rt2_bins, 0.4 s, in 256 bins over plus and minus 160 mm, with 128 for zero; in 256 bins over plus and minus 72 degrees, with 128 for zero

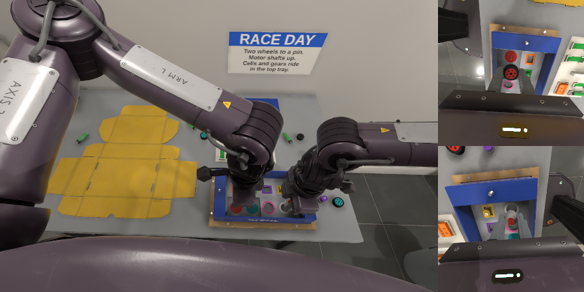R 326 -173 68, 0 0 -100, -100 -9 0, 22. L 312 -24 115, 0 0 -100, 100 9 0, 29. Base. Head 7 57. Camera 125 7 641, 54 7 -84, 12 -99 0

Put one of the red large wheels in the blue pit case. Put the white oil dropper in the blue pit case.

0 127 128 114 128 128 128 213 128 128 128 128 128 128 255 128 128 128 128 128
